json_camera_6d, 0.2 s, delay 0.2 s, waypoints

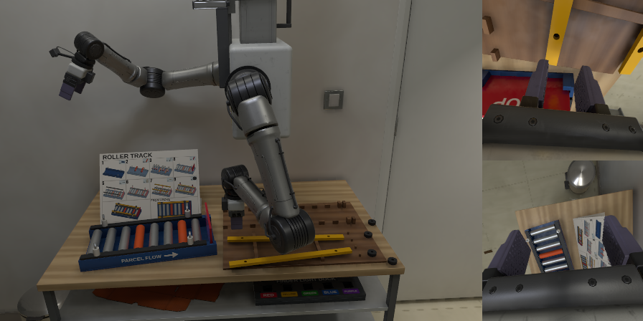R -583 -237 1349, -47 82 31, -3 -37 93, 94. L -16 215 1358, 2 93 37, 5 37 -93, 36. Base. Camera 810, -3 -93 -37
{"right": {"position": [-0.583, -0.237, 1.349], "rotation": [-0.880, -0.430, -0.204, -0.034, -0.371, 0.928], "gripper": 0.094}, "left": {"position": [-0.016, 0.215, 1.358], "rotation": [0.998, -0.039, 0.039, 0.051, 0.369, -0.928], "gripper": 0.036}, "base": [0.000, 0.000, 0.000]}

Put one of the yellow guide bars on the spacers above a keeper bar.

{"right": {"position": [-0.583, -0.237, 1.349], "rotation": [-0.879, -0.430, -0.205, -0.034, -0.371, 0.928], "gripper": 0.094}, "left": {"position": [0.029, 0.229, 1.378], "rotation": [1.000, -0.030, -0.008, 0.004, 0.374, -0.927], "gripper": 0.036}, "base": [0.000, 0.000, 0.000]}
